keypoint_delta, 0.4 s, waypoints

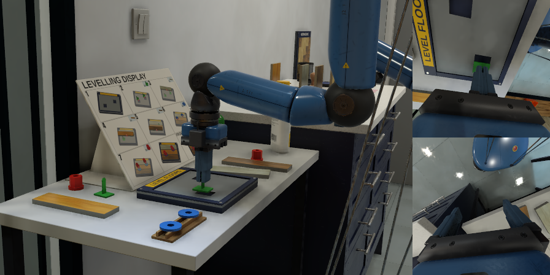R 417 265 1505, 0 100 0, -67 0 -74, 94. L 1 344 1175, 0 100 0, 90 0 -43, 2. Base. Camera 1290, 0 21 98, 100 -2 0

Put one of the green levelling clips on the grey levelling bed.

R500500500 L487510496529497506521501510 B501500500
